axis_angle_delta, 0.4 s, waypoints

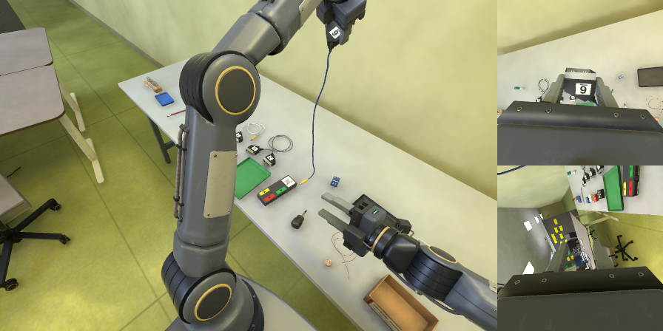R 378 103 1097, 16 95 -25, -22 -21 -95, 42. L 642 297 1377, 60 12 -79, -27 -90 -34, 50. Camera 32 51 1588, 49 43 -76, 66 -75 0

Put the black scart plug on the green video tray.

right position: 0.0 0.0 0.0
left position: -4.4 4.2 -1.2; rotation: 0.47 0.43 -0.77 30.2; gripper: 3.3
